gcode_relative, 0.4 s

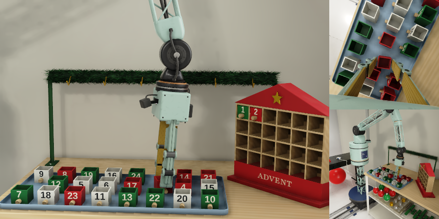R 739 29 50, -8 -2 -100, -25 97 0, 62. Base. Camera 796 -1362 448, -4 99 -15, 100 4 1

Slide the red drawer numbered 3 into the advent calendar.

G91 G1 X0.0 Y0.0 Z0.0 A0.0 B0.0 C0.0 S38.8
